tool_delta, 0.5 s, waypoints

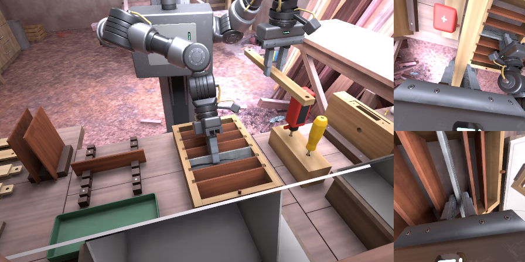R 35 486 456, 14 82 -56, 20 -58 -79, 19. L 202 277 584, 0 100 0, -97 0 -25, 25. Base. Camera 530, -2 64 77, 100 3 0

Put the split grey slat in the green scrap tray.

R499500500500500500481 L500500500500500500475 B500500500
